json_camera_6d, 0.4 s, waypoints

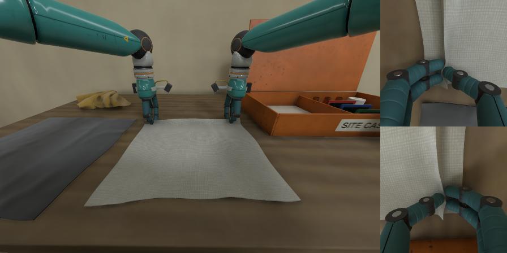R 152 -26 481, -1 88 48, 1 -48 88, 0, tips 0 -8 142, 12 9 143, -12 10 143. L -140 -23 473, 1 88 47, 2 47 -88, 0, tips 0 7 142, 12 -8 144, -12 -8 143. Base. Head 0 28. Camera 216, 0 -88 -47
{"right": {"position": [0.152, -0.026, 0.481], "rotation": [-1.000, -0.009, 0.002, 0.006, -0.476, 0.879], "gripper": 0.000, "thumb": [0.000, -0.008, 0.142], "index": [0.012, 0.009, 0.143], "middle": [-0.012, 0.010, 0.143]}, "left": {"position": [-0.140, -0.023, 0.473], "rotation": [1.000, -0.018, 0.009, 0.016, 0.471, -0.882], "gripper": 0.000, "thumb": [0.000, 0.007, 0.142], "index": [0.012, -0.008, 0.144], "middle": [-0.012, -0.008, 0.143]}, "base": [0.000, 0.000, 0.000], "head": [0.001, 0.489]}

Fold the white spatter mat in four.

{"right": {"position": [0.153, -0.022, 0.483], "rotation": [-1.000, -0.008, 0.003, 0.006, -0.471, 0.882], "gripper": 0.015, "thumb": [0.000, -0.017, 0.146], "index": [0.012, 0.015, 0.147], "middle": [-0.012, 0.016, 0.147]}, "left": {"position": [-0.140, -0.018, 0.475], "rotation": [1.000, -0.018, 0.009, 0.017, 0.466, -0.885], "gripper": 0.015, "thumb": [0.000, 0.017, 0.146], "index": [0.012, -0.015, 0.147], "middle": [-0.012, -0.016, 0.147]}, "base": [0.000, 0.000, 0.000], "head": [0.001, 0.488]}
